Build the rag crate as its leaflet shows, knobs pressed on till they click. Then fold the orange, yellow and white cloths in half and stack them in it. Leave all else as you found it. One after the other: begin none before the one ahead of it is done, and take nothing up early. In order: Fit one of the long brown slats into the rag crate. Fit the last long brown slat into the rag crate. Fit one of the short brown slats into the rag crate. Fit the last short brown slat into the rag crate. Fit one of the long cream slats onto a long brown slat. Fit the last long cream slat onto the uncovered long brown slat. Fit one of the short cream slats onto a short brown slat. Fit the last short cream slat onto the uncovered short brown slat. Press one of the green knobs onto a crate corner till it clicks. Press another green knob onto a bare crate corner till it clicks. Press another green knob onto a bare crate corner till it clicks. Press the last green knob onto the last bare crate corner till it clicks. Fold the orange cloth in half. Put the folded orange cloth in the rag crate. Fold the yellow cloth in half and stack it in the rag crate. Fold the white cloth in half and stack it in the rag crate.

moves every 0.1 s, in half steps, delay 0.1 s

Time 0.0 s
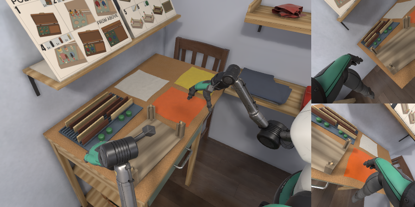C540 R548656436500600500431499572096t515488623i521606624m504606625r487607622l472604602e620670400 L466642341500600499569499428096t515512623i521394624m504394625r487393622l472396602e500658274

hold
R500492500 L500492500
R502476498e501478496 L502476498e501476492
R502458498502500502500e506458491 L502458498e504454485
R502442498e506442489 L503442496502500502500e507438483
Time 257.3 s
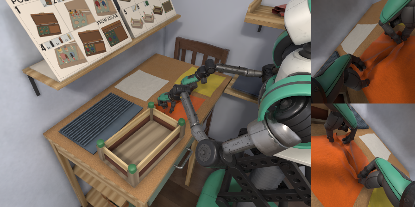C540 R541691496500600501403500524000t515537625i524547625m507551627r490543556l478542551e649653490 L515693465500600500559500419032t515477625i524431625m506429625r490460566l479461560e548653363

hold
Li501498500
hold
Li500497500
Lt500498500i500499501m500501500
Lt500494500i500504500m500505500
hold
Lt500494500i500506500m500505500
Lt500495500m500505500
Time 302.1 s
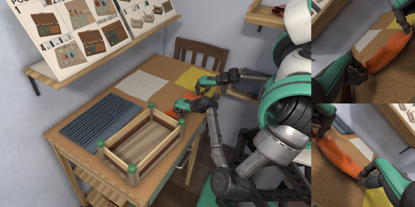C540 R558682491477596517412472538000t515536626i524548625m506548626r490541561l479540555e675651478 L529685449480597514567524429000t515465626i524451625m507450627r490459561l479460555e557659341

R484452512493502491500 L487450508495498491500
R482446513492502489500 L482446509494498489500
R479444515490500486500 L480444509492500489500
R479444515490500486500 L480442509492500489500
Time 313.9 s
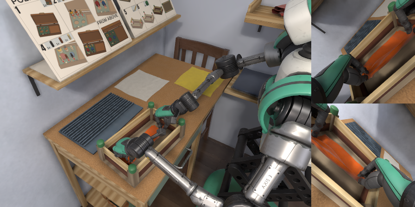C540 R505680419498600502413497549000t515536626i524548625m506548626r490541561l479540555e582632473 L473681377498600501565503424000t515465626i524451625m507450627r490459561l479460555e555644307

R505504497
R502502498
hold
hold
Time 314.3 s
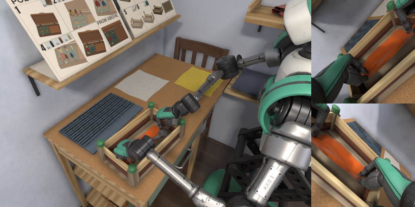C540 R506680418498600502413497549000t515536626i524548625m506548626r490541561l479540555e582632472 L474682377498600501565502424000t515465626i524451625m507450627r490459561l479460555e556644306

Rt501509497i499499499m500498498 Lt500493497i499501499m499503497
Rt500502498i500507501m500506499r500500502l500500501 Lt500499499i500494501m500495499r500500502l500500501
Rt500494499i501514502m500516500r500500503l500500502 Lt500506499i500490500m500486499r500500504l500502503
Rt500491499i500516501m500517500l500500503 Lt500508499i501483500m500483499r500501505l500501504
Ri500517499m500513500r500500502l500500502 Lt500508499i500484499r500500502l500501503
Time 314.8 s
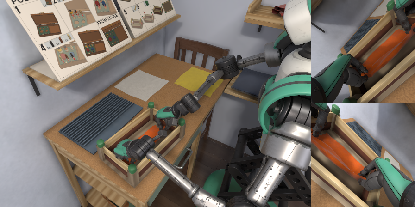C540 R506680418498600502413497549013t515532624i524557628m506561626r490541563l479540557e582632472 L474682377498600501565502424013t515469625i524443626m507439626r490460565l479461558e556644306

Ri499510498r500500502 Li500490500r500500501
Rl500499501 Lt500502500m500499500
Ri500501500r500499501
Rr500499501
hold
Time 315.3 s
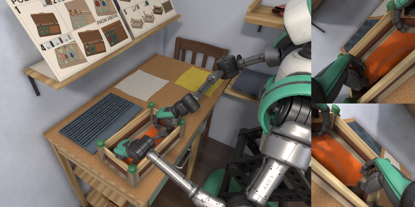C540 R506680418498600502413497549026t515527624i524567625m506567625r490540566l478539559e582632472 L474682377498600501565502424025t515474624i524433626m506433625r490460566l479461559e556644306

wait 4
R500498500
R500494500 L502494500
R500488500 L502488500
R502484498 L500484500
R502478498 L500480498
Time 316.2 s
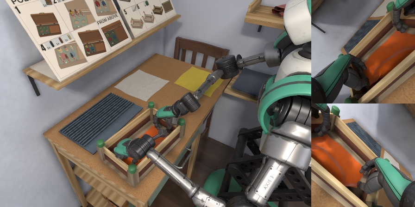C540 R506679418498600502413497549026t515527624i524567625m506567625r490540566l478539559e582632473 L474680377498600501565503424025t515474624i524433626m506433625r490460566l479461559e555644306

R500474500 L502476498
R502470500 L504470499
R504466501 L504464501
R506462501 L504460503
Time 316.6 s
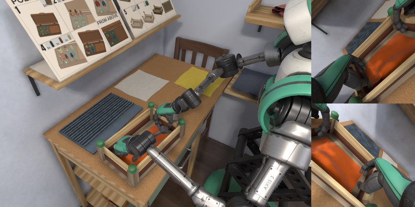C540 R507673418498600502413497549026t515527624i524567625m506567625r490540566l478539559e582630473 L475674377498600501565503424025t515474624i524433626m506433625r490460566l479461559e555642305

R506456503 L508458503
R507454505e494480511 L509454506
R509454508 L509454506
R509456506 L509454506
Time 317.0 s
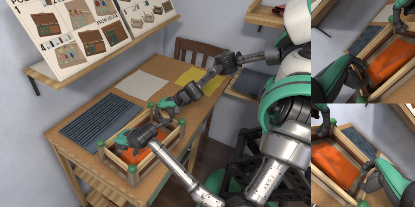C540 R508664419497600502413497549026t515527624i524567625m506567625r490540566l478539559e581627475 L476665377498600501565503424025t515474624i524433626m506433625r490460566l479461559e553640304

R510460504 L510460504
R508464503 L510464504
R506468503 L508468503
R506474503 L506472503
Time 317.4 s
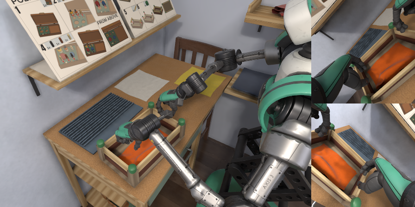C540 R510656420498600502413497549026t515527624i524567625m506567625r490540566l478539559e580625477 L478658378498600501565503424025t515474624i524433626m506433625r490460566l479461559e551638304

R506478503 L504478503
R504482503 L504482503
R502486502 L504486503
R502490500 L502492500
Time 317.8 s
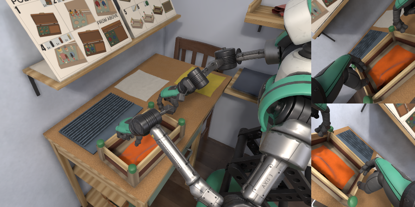C540 R510653420498600502413497549026t515527624i524567625m506567625r490540566l478539559e580624477 L479654379498600501565502424025t515474624i524433626m506433625r490460566l479461559e550637304

L502496500502500500500
hold
R500500500
hold
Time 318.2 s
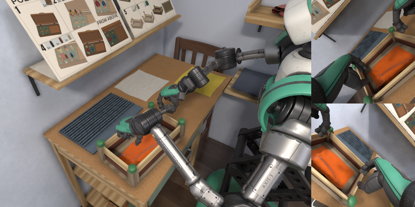C540 R511652420498600502413497549026t515527624i524567625m506567625r490540566l478539559e580623477 L479654379497600502565503424025t515474624i524433626m506433625r490460566l479461559e550637304

B502497495
B508487481
B514476464
B518469454
B517470455
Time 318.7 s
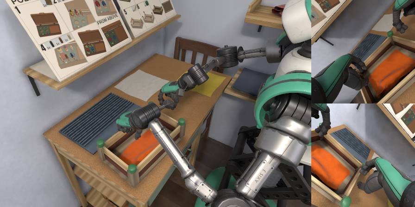C540 R512652434498600503417497555026t515527624i524567625m506567625r490540566l478539559e586623490 L478654395498600503559504420025t515474624i524433626m506433625r490460566l479461559e542637320

B513478468
hold
hold
hold
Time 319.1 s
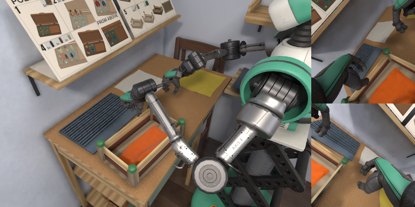C540 R515652453498600502421497561026t515527624i524567625m506567625r490540566l478539559e591623498 L478653416498600501553503415025t515474624i524433626m506433625r490460566l479461559e538637331

hold
hold
hold
hold
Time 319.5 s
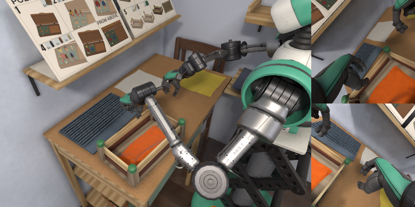C540 R515652452498600502421497561026t515527624i524567625m506567625r490540566l478539559e591623498 L478654415498600502553503415025t515474624i524433626m506433625r490460566l479461559e538637331

hold
hold
hold
hold
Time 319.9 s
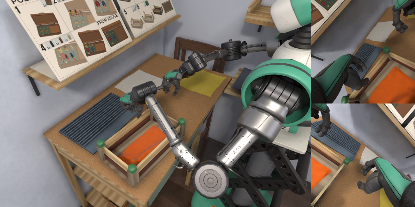C540 R515652451498600503421497561026t515527624i524567625m506567625r490540566l478539559e591623498 L478654414498600503553503416025t515474624i524433626m506433625r490460566l479461559e538637330

hold
R501500504496498497500
R502502511491496494500e513516506
R503504519487494494500e521528507
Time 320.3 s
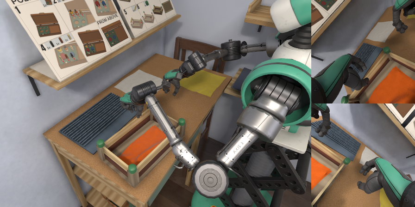C540 R515652452499600501420499560026t515527624i524567625m506567625r490540566l478539559e592624498 L478654415498600502553503416025t515474624i524433626m506433625r490460566l479461559e538637331

R505508531483492493500e529538509
R506510541479492493500e539542512
R509514556475490492500e548548514
R513516571475488494500e557552513
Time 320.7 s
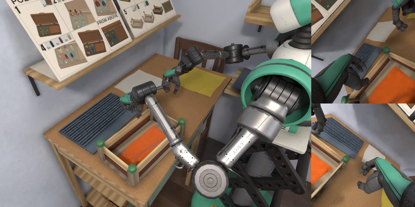C540 R516654458505599488417511555026t515527624i524567625m506567625r490540566l478539559e600633501 L478653415498600502553503416025t515474624i524433626m506433625r490460566l479461559e538637331

R520524588474488496500e569556513
R528530606476490500500e577556512
R539536624479492503500e588554510
R553540638485494506500e594550509
